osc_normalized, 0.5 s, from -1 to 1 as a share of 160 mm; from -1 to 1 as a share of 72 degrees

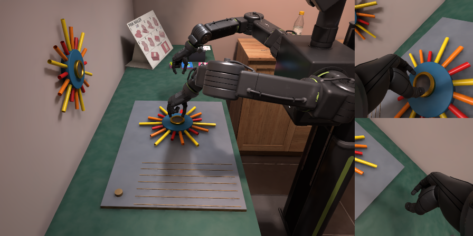R 496 -355 137, -1 0 -100, 100 1 -1, 12, tips 12 22 104, 13 57 105, 6 37 62, -8 34 56, -18 33 50. L 502 -79 70, 0 0 -100, -100 0 0, 23, tips 13 -15 105, 13 -64 106, 5 -37 62, -8 -34 56, -18 -33 50. Base. Camera 480 808 635, 2 -84 -55, -100 -2 0

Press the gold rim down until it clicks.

[-0.006, 0.003, 0.004, 0.000, 0.000, 0.000, 0.71, 0.000, 0.000, 0.000, 0.000, 0.000, 0.000, 0.000, 0.000, 0.000, 0.000, 0.000, 0.000, 0.000, 0.000, 0.000, -0.125, 0.723, 0.267, 0.000, 0.000, 0.000, 0.01, -0.005, 0.061, -0.003, 0.003, -0.057, -0.003, 0.000, 0.000, 0.000, 0.000, 0.000, 0.000, 0.000, 0.000, 0.000, 0.000, 0.000, 0.000]
